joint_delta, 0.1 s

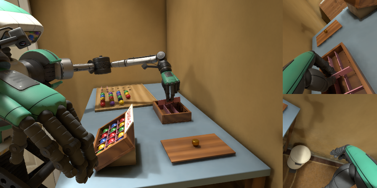R joints 114 82 -75 108 -97 81 -154, 519 -377 216, 0 0 -100, 100 0 0, 96, tips 15 -12 123, 21 106 124, 4 106 125, -13 107 122, -28 104 102. L joints 96 54 -75 56 119 -77 -70, 637 352 75, 8 -6 -100, -39 92 -8, 0, tips 16 -39 124, 24 -51 126, 6 -53 125, -10 -41 56, -22 -41 51. Torso joints 170. Base. Camera 700 -593 377, -20 94 -28, 98 19 -5

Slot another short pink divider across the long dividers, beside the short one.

Ri500500500r500500500 L495500501500500503496500t503490497i498506497m500504498r500500500l501501501 B500500500
